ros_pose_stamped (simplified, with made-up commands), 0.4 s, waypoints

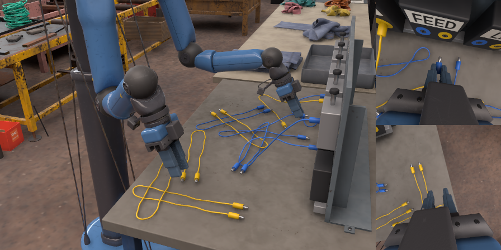R 408 -440 172, 37 -3 -93, -8 -100 0, 24. L 615 172 69, 49 -1 -87, 0 -100 1, 13. Base. Camera 732 -1136 681, -35 82 -46, 93 37 -4
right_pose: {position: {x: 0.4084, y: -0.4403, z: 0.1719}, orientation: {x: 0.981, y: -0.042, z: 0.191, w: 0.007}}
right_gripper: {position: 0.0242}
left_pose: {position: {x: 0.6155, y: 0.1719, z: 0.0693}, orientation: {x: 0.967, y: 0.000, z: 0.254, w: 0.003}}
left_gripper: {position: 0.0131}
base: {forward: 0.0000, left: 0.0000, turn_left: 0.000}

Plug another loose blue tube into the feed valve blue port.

right_pose: {position: {x: 0.4086, y: -0.4405, z: 0.1717}, orientation: {x: 0.981, y: -0.042, z: 0.191, w: 0.007}}
left_pose: {position: {x: 0.6439, y: 0.2200, z: 0.0756}, orientation: {x: 0.966, y: 0.001, z: 0.257, w: 0.002}}
left_gripper: {position: 0.0002}
base: {forward: -0.0001, left: -0.0001, turn_left: 0.000}
